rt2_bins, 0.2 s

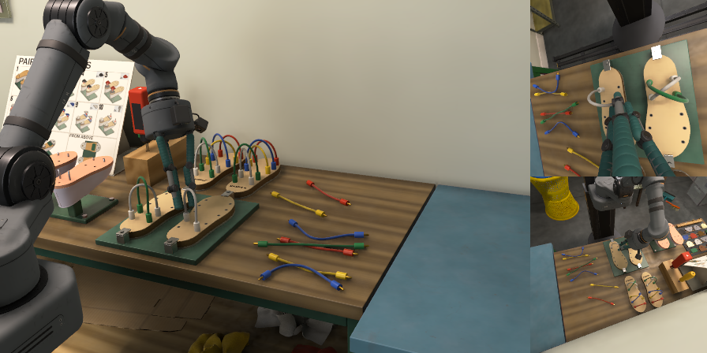R 502 -31 67, -36 -33 -87, -52 85 -10, 20. Base. Camera -461 -709 598, 82 42 -39, 43 -90 -6

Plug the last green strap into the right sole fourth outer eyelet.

0 128 119 159 170 128 142 201 128 128 128
